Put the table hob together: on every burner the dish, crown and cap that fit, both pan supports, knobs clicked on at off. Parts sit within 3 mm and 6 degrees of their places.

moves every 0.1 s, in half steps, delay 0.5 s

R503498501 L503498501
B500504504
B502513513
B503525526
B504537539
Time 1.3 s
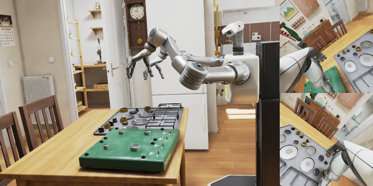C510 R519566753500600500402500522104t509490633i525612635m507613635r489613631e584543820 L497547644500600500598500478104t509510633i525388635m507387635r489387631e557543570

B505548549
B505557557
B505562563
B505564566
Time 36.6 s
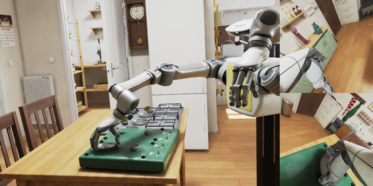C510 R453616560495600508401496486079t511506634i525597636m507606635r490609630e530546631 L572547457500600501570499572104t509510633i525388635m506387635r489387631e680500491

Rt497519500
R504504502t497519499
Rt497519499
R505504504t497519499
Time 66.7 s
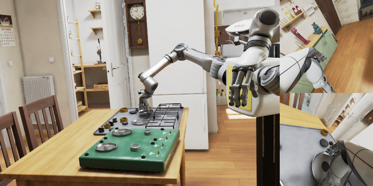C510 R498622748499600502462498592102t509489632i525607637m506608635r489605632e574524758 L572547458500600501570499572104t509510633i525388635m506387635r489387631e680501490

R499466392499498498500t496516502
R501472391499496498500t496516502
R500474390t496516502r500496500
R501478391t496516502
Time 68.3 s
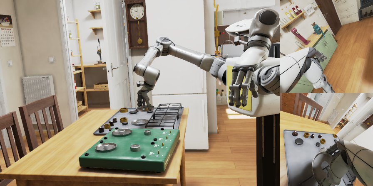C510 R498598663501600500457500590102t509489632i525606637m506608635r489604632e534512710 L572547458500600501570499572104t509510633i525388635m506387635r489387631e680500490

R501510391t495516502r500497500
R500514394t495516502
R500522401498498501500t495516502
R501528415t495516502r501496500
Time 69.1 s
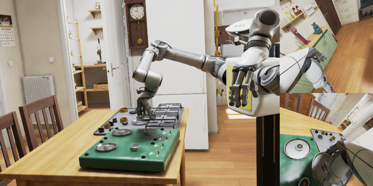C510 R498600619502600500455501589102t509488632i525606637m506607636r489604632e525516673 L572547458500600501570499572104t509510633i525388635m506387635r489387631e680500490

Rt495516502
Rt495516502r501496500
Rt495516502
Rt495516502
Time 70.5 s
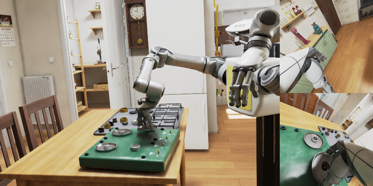C510 R498610605502600500454501589102t509488632i525606637m506607636r489604631e524524659 L572547458500600501570499572104t509510633i525388635m506387635r489387631e680500491

R502502503499500498500t495516502
R501506502t495516502
R503510501t496516502r501496500
R503510501t496516502
R503510501t496516502
R503510501t496516502
R503510501t496516502
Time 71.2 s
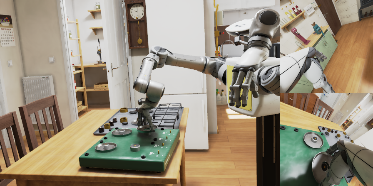C510 R498610605502600499454501589102t509488632i525606637m506607636r489604632e524524659 L572547458500600501570499572104t509510633i525388635m506387635r489387631e680500490

R503510501t496516502
R502510499t496516502
R502510499t496516502
R503508501t496516502
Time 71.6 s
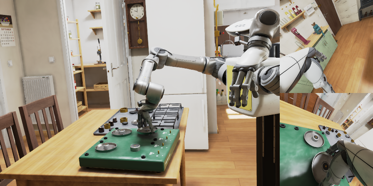C510 R498613605502600499454502589102t509488632i525606637m506607636r489604632e524526659 L572547458500600501570499572104t509510633i525388635m506387635r489387631e680500490

Rt496516502
Rt496516502r500495501
Rt496516502
Rt496516502
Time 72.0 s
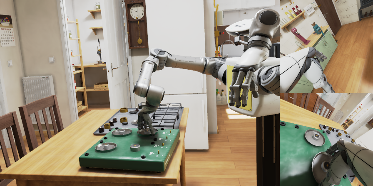C510 R498615605502600499454502589102t509488632i525606637m506607636r489604632e523527658 L572547458500600501570499572104t509510633i525388635m506387635r489387631e680500491

Rt497509501i500495501m500494500r500497500
Rt500502500i500499500m500499500r500499500
R503500501t500499500i500501500m500501500r500501500
R501498502
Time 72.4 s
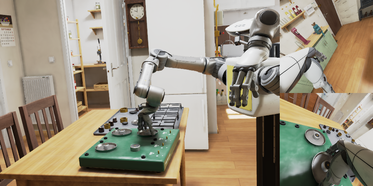C510 R498616605502600500454501589102t509488632i525606637m507607636r489604632e523528658 L572547458500600501570499572104t509510633i525388635m506387635r489387631e680500490

Rt500499500i500501500m500501500r500501500
R503498501m500501500r500502500
R504492502t500497499i500504498m500505500r500504500
R501482509t499496498i500509496m500510498r500511498
R499474522t499494496i500515493m500511495r500514495
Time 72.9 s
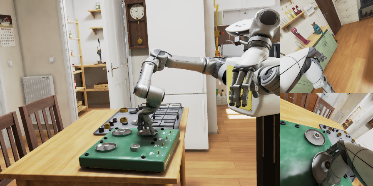C510 R498616605502600500454501589104t508487631i525607636m507608635r489605632e523528658 L572547458500600501570499572104t509510633i525388635m506387635r489387631e680500490

R498472546501500502500t499494496i500517492m500511494r500511495
R497474568t499492496i500516489m500510492r500508494
R495478590t499493497m500508494r500509494
R493484603i500507493r500509494e507476587
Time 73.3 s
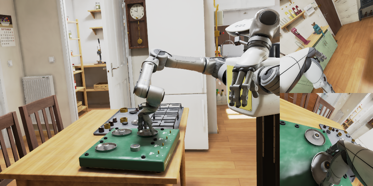C510 R498615606502600499454502589104t508485631i525608636m507610635r489607632e523528659 L572547458500600501570499572104t509510633i525388635m506387635r489387631e680500490

R492490609i500503498
R494494607503500501500
R493498606
R493502606
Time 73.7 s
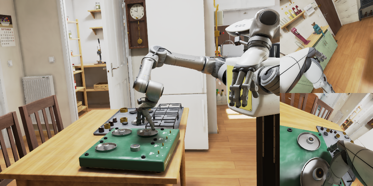C510 R497610617501600499454501589104t507476626i525625628m507626627r489622625e524521672 L572547458500600501570499572104t509510633i525388635m506387635r489387631e680500491

R494504607
R495504606503502501500
R495506606
R492510604501500502500e533502572
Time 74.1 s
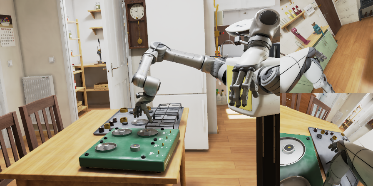C510 R495608640501600500453501588104t507474626i525629624m507629625r489630620e527517693 L572547458500600501570499572104t509510633i525388635m506387635r489387631e680500490

R492514604e535502568
R494516605
R496518604503500501500
R496524599504500502500
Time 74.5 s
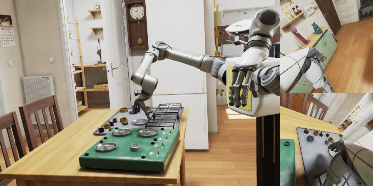C510 R493609660501600500454500589104t507475626i525629624m507629625r489630620e531517707 L572547458500600501570499572104t509510633i525388635m506387635r489387631e680500490

R495528590
R495532576
R498534553
R500530531
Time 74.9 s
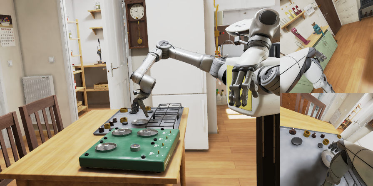C510 R490612683500600500454500589104t507475626i525629624m507629625r489630620e539517724 L572547458500600501570499572104t509510633i525388635m506387635r489387631e680500490

R502522511
R502512499
hold
R502498499
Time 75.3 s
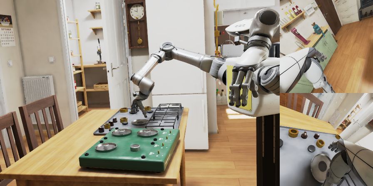C510 R489618702500600502453499588104t507475626i525629624m507629625r489630620e546521735 L572547458500600501570499572104t509510633i525388635m506387635r489387631e680500490

hold
hold
hold
hold
